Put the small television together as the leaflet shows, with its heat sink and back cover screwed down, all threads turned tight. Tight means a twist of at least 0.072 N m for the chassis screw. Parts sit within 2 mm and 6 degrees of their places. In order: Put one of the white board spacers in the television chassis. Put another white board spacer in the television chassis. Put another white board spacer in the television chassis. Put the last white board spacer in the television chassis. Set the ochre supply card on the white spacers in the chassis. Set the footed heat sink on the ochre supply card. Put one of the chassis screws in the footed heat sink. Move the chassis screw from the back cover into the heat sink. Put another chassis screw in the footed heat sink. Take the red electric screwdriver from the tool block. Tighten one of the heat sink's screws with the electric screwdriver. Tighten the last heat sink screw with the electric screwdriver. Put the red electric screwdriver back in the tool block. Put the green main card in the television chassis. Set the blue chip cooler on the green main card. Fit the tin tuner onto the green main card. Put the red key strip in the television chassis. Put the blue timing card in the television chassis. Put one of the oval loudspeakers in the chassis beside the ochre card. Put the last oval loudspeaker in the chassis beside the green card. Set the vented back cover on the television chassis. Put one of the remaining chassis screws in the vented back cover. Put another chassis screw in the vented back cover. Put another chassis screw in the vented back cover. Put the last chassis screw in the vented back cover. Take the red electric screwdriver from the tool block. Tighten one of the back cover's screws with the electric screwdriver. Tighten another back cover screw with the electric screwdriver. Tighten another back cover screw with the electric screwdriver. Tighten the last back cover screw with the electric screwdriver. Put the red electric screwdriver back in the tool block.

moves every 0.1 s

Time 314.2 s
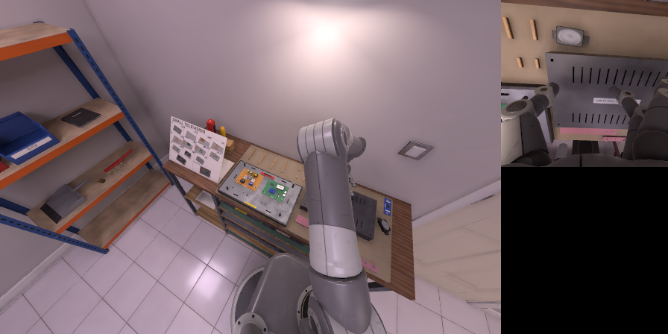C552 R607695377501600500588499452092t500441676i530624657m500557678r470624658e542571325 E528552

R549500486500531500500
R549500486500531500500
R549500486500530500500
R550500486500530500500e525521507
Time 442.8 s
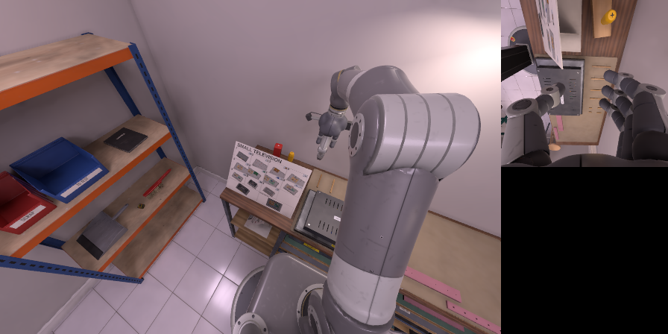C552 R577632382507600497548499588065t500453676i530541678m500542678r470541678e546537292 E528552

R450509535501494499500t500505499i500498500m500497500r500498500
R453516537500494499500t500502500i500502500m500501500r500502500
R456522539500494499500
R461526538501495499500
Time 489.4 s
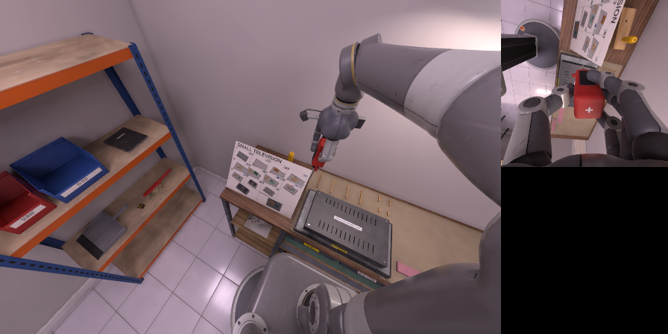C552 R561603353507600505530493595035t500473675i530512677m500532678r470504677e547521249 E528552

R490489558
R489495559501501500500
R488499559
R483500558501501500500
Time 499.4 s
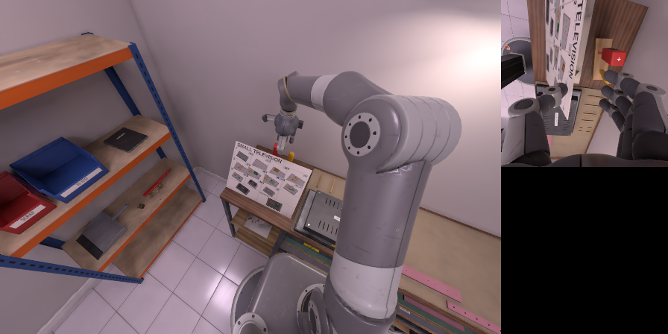C552 R538638393506600505535493593062t500457676i530542678m500542678r470542678e548539296 E528552

hold
hold
hold
hold
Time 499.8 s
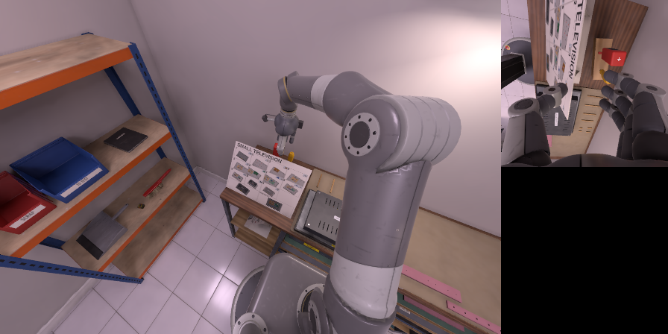C552 R538638393506600505535493593062t500457676i530542678m500542678r470542678e548539296 E528552

hold
hold
hold
hold
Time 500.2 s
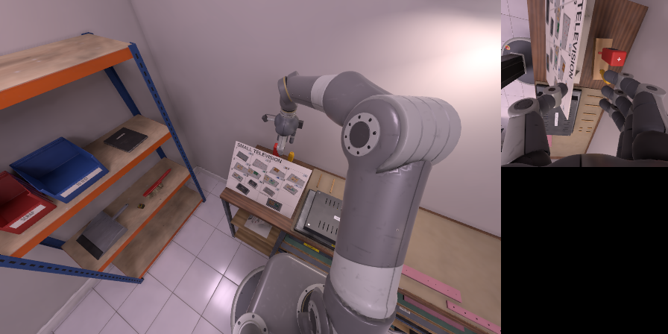C552 R538638393506600505535493593062t500457676i530542678m500542678r470542678e548539296 E528552

done
